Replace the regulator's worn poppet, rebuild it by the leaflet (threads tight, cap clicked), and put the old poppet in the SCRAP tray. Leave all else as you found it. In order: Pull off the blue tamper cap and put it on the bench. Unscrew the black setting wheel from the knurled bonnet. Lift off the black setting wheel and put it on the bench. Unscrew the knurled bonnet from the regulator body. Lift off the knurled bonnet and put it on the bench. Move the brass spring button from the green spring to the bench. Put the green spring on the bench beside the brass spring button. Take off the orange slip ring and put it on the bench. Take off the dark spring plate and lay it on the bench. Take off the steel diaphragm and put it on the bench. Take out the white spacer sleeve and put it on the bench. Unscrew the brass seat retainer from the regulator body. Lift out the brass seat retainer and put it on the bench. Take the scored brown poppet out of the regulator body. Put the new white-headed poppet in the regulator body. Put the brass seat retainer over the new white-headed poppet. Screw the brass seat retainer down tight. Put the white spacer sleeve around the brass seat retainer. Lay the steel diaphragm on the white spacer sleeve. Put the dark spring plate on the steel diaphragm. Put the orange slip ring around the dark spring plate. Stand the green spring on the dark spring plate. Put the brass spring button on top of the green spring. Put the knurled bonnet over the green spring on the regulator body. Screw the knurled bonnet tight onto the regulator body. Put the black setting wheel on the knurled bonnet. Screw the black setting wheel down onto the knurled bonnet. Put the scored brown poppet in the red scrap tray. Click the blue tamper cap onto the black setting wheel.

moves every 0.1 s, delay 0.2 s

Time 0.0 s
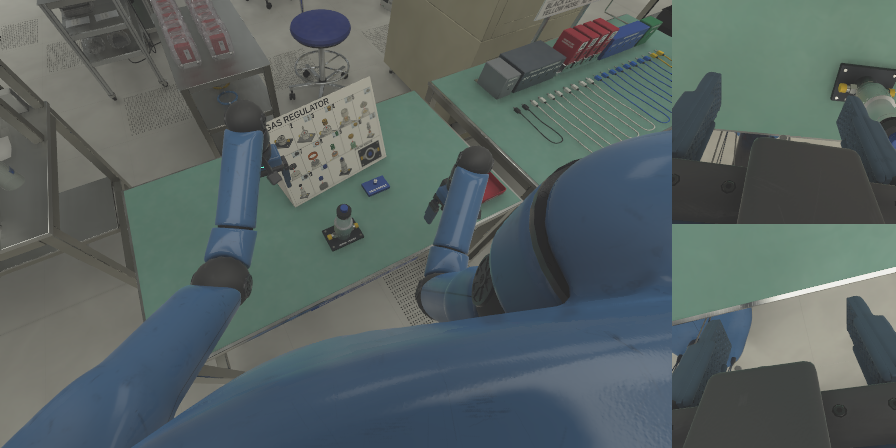C561 R582687364500600500592500539094e555648291 L457659366500600500592500539094e452624290

hold
R500497500 L500497500
R500490500e500491500 L500490500e500491500
R500483499e500482500 L500482500e500482500
R500480499e500478499 L500480499e500479499
R500483499e500481499 L500484498e500482499
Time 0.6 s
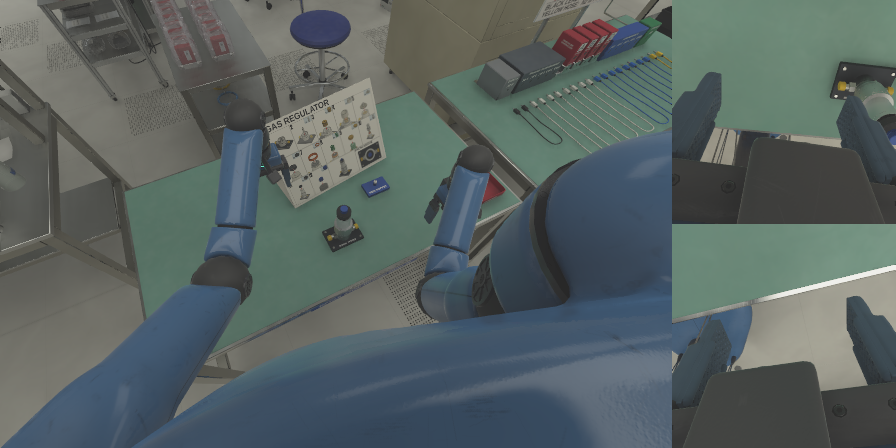C561 R582687364500600500592500539094e556648291 L457658366500600500592500539094e452624290

R500490499e500489500 L500490499e500490499
hold
hold
hold
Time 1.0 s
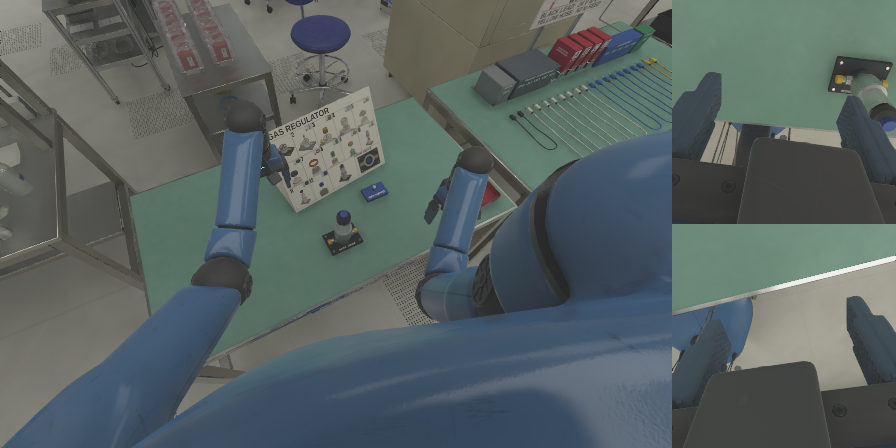C561 R582688364500600500592500539094e555648291 L457659366500600500592500539094e452624290

hold
R500499500
B500499500
B500495501
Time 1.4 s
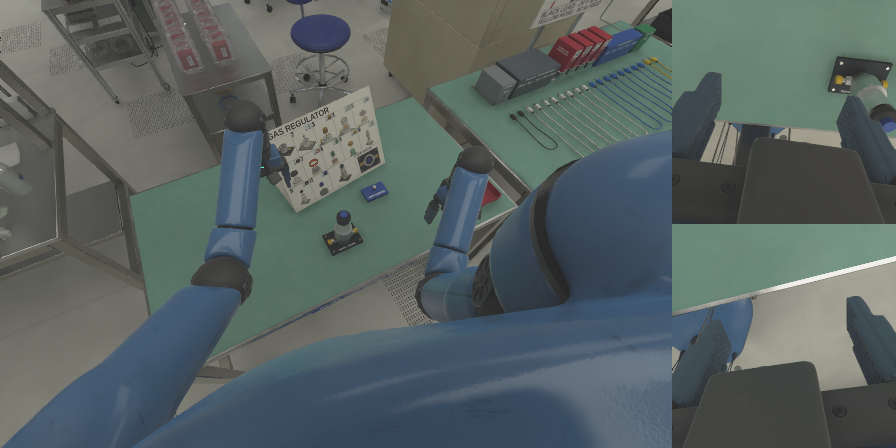C561 R582687364500600500592500539094e555648291 L457659366500600500592500539094e452624290

B500489503
B500484505
B500479505
B500474506
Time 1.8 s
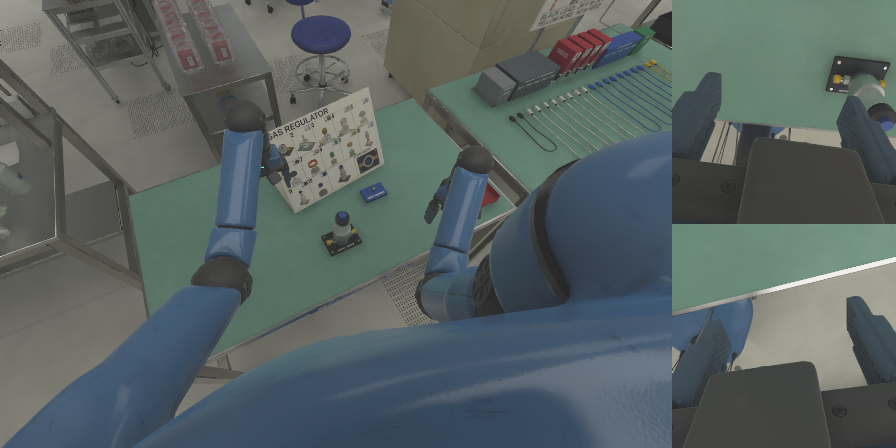C561 R582687365500600500592500539094e557648292 L457659366500600500592500539094e453624290

B501469508
B501465509
B501462510
B501458511
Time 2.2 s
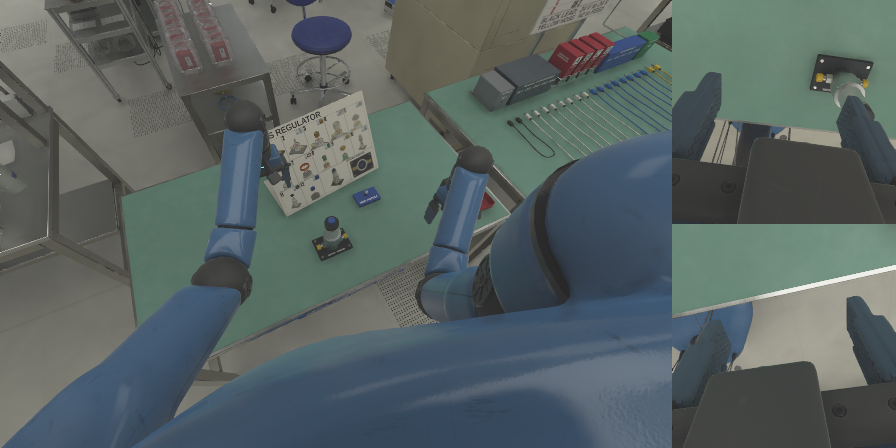C561 R582687364500600500592500539094e556648292 L457659366500600500592500539094e452624290

B501455512
B501452513
B501449513
B501447513
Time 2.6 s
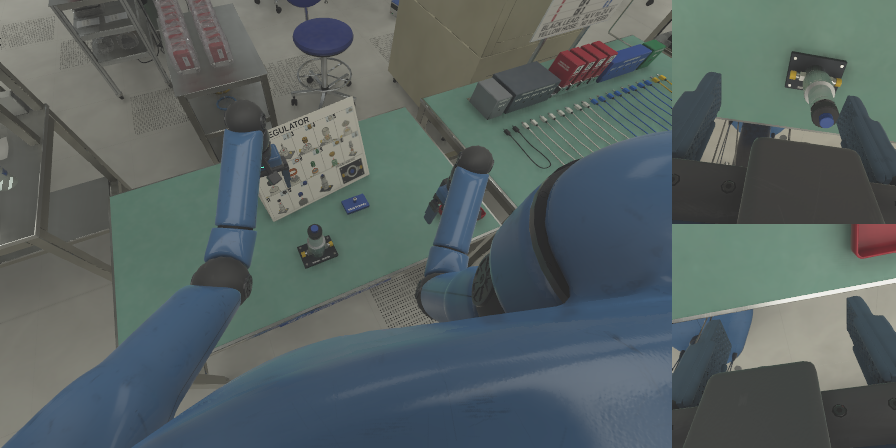C561 R582687364500600500592500539094e556648291 L457659366500600500592500539094e452624290

B501445514
B501444515
B501444515
B501444515
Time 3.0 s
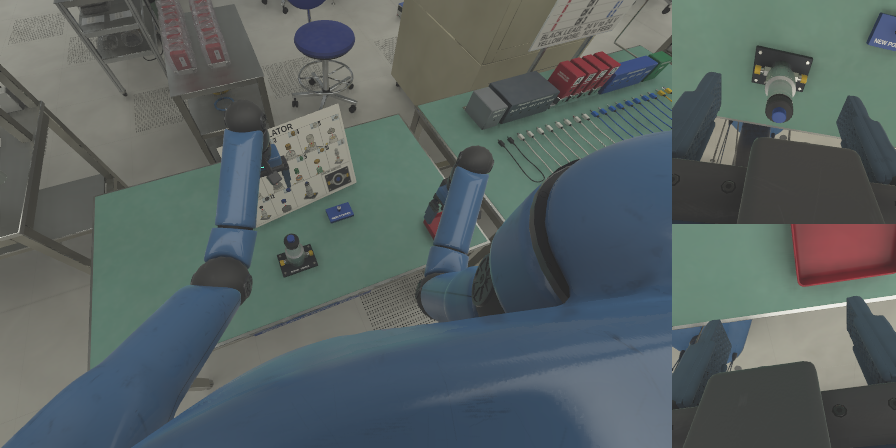C561 R582687364500600500592500539094e553648290 L457659366500600500592500539094e449624289

B501444514
B501445514
B501446514
B501448514
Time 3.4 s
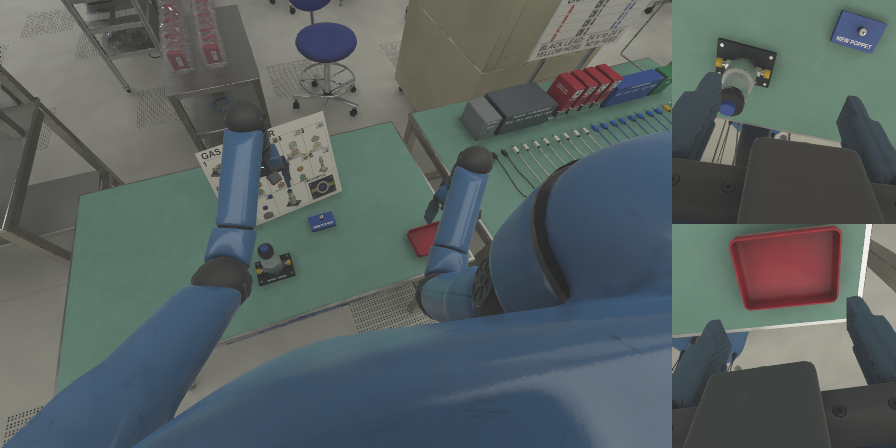C561 R582687364500600500592500539094e555648291 L457659366500600500592500539094e452624290

B501451513
B501453512
B501456511
B501460510
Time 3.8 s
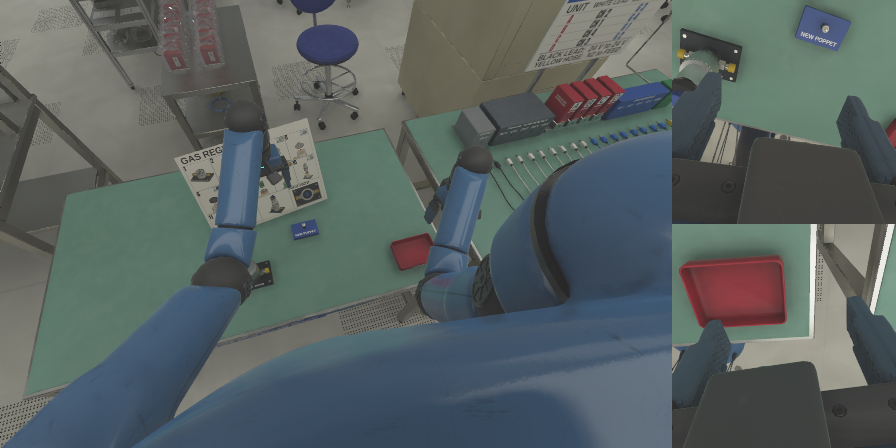C561 R581687364500600500592500539094e555648291 L456659366500600500592500539094e451624290

B500465509
B500468508
B501473507
B501477506
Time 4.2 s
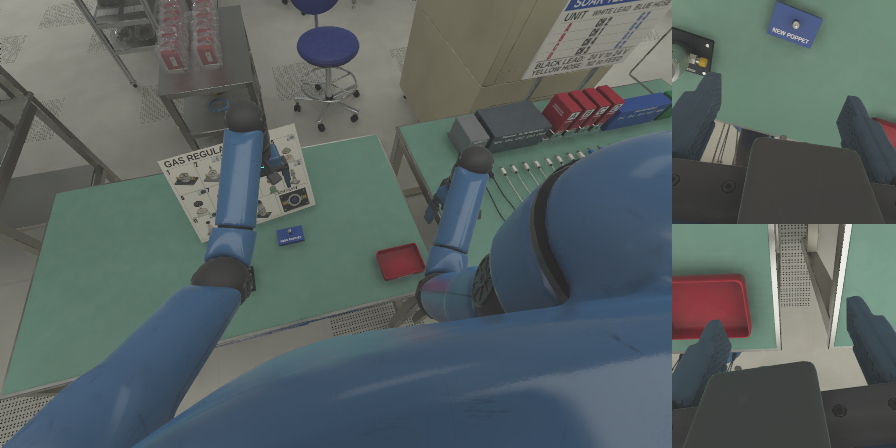C561 R581688364500600500592500539094e555648291 L456659366500600500592500539094e451624290

B500483505
B500487504
B500493502
hold
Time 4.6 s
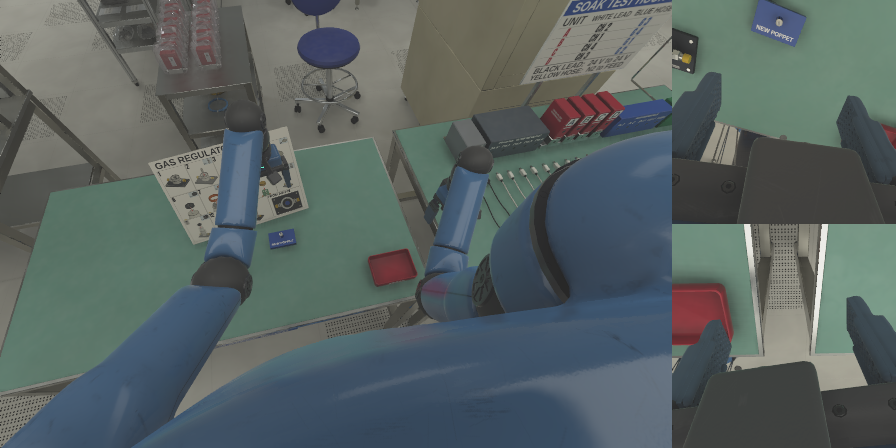C561 R581688364500600500592500539094e555648291 L456659366500600500592500539094e451624289

hold
hold
hold
hold
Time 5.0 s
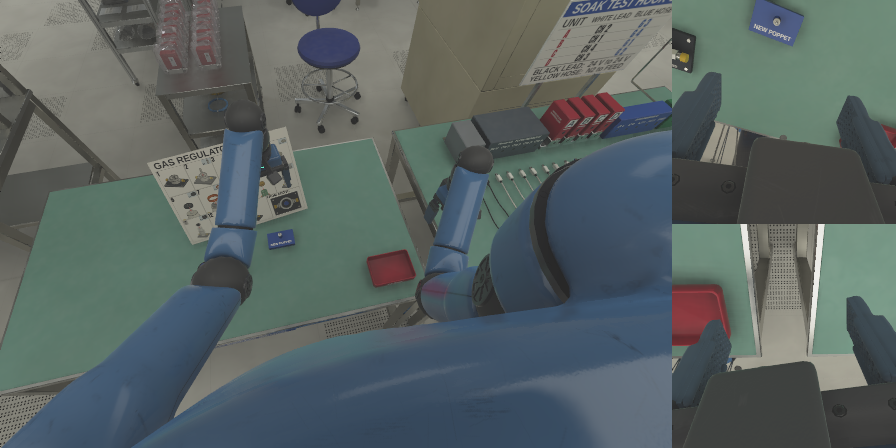C561 R582687364500600500592500539094e556648292 L457659366500600500592500539094e452624290

hold
L497504496500501500460
L490509490500502500460
L481516482500503500460
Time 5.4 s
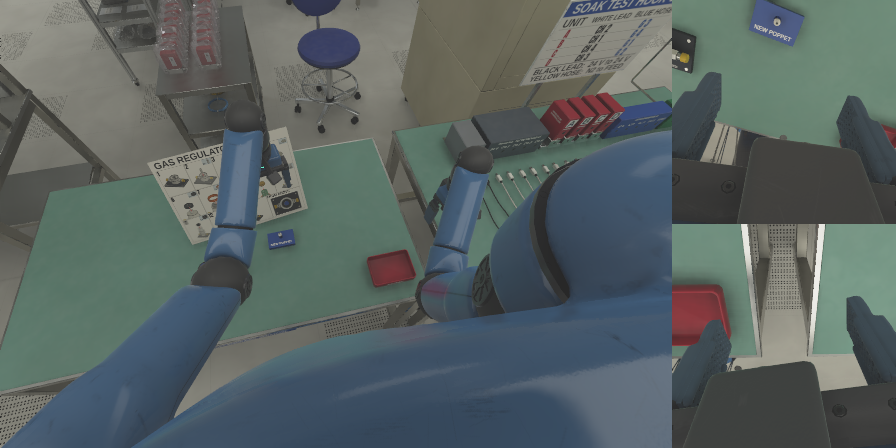C561 R581688364500600500592500539094e555648291 L455660364500600500593500538094e451625289

L474521475500503500460
L470523470500503500461
L468522469500503500500
L469520469500503500500
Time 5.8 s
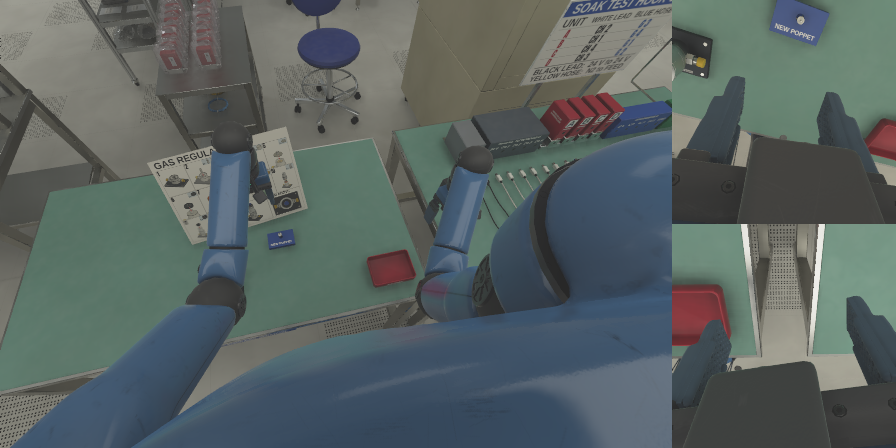C561 R582687364500600500592500539094e556648291 L446668355500600500594500534054e447634279

L469518468500503500500
L468516468500503500500
L468514469499502501500
L468512469499502501500
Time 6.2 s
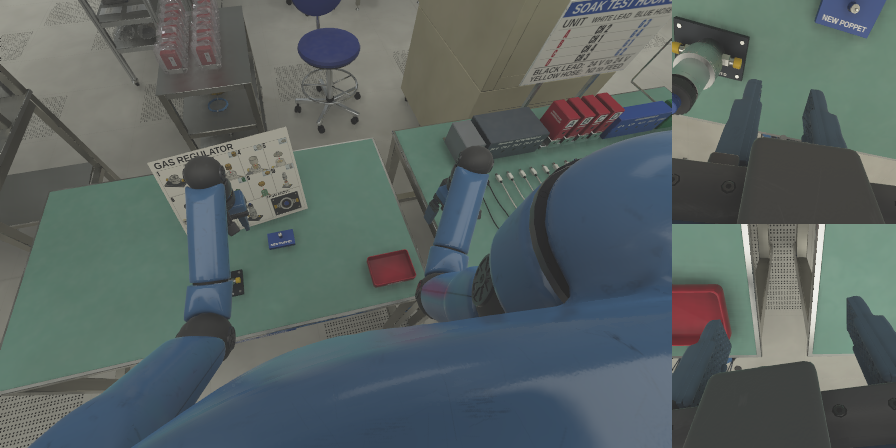C561 R582687364500600500592500539094e555648291 L432676341501600501596499530035e442642265

L469510469500503500500
L470508470500503500500
L473506473499503500500
L480505480499503501500
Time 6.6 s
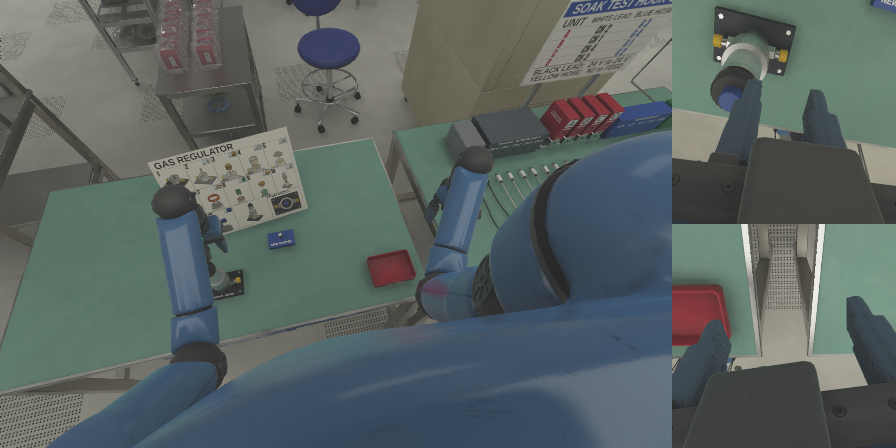C561 R582687364500600500592500539094e556648291 L418681328500600501597499526035e439646254

L488504488500502501500
L495502494500501500500
hold
hold
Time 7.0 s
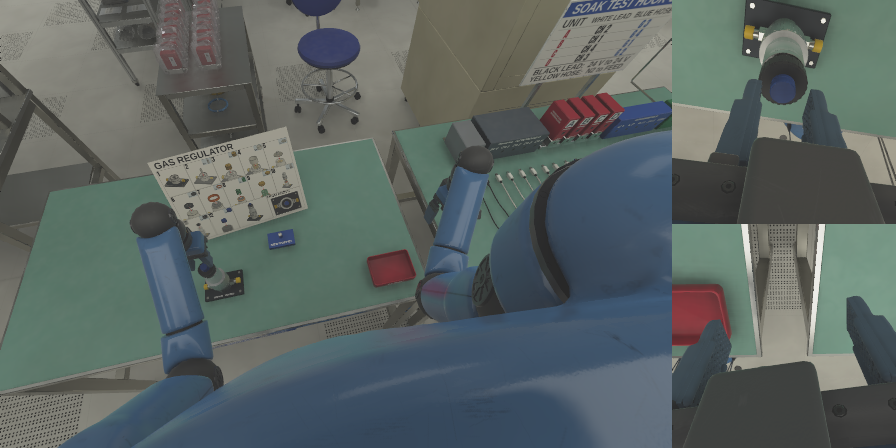C561 R582687364500600500592500539094e556648291 L412682321500600500597500523035e438648250

L501505500
L501510500
L501512500
L500511500
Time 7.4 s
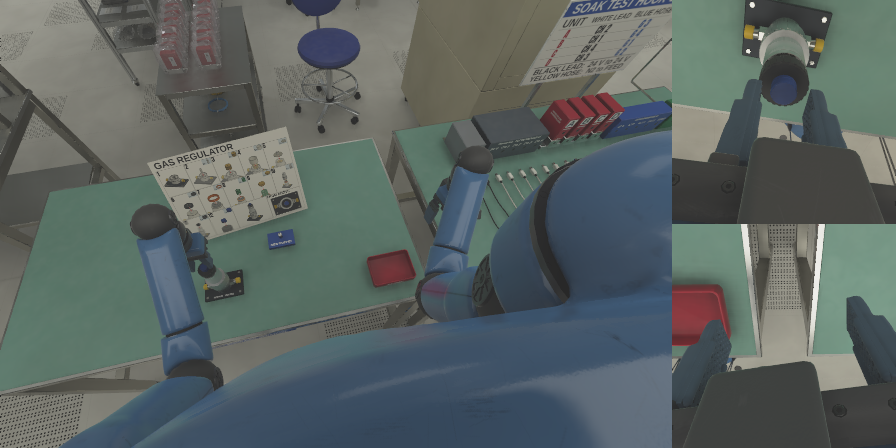C561 R582687364500600500592500539094e555648291 L412685321500600500597500523035e438648249

L500507500
hold
hold
hold
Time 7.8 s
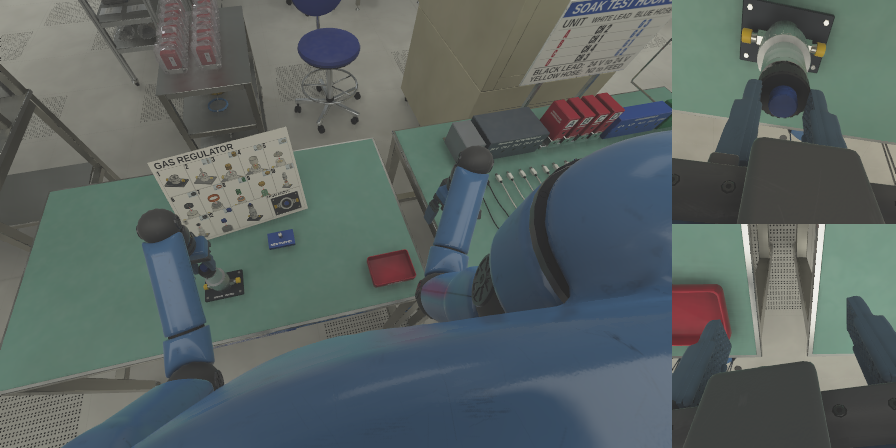C561 R582687364500600500592500539094e555648291 L412688321500600500597500523035e439648248

L500499500500500500465
hold
hold
L500500500
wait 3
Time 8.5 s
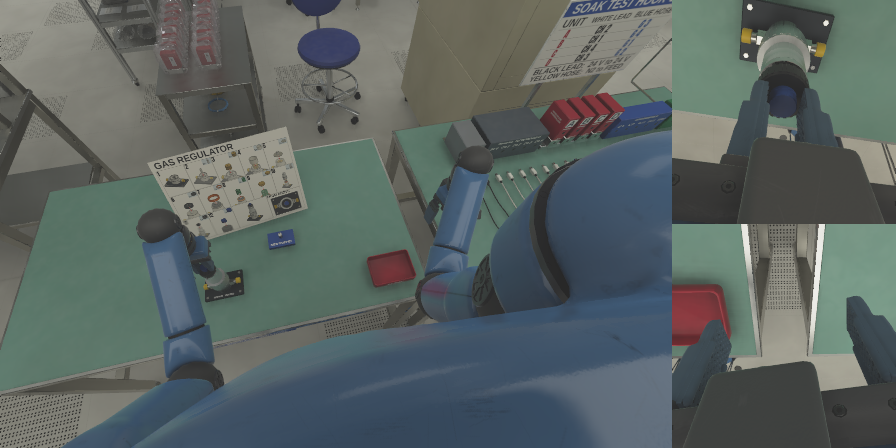C561 R582687364500600500592500539094e556648291 L412688321500600500597500523021e439648249

hold
L501498500
L500495500
L500491499
L498489497
L493491492
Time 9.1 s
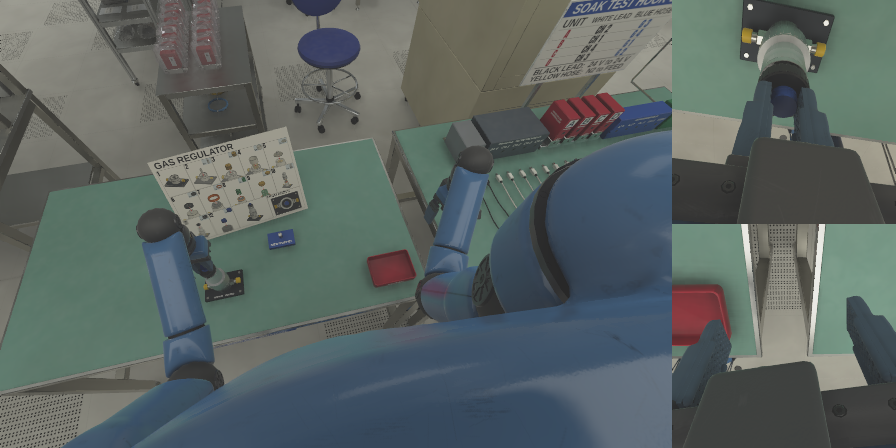C561 R582687364500600500592500539094e556648291 L412686321500600500597500523021e439648249

L486495484
L480503477
L476512473
L475520472
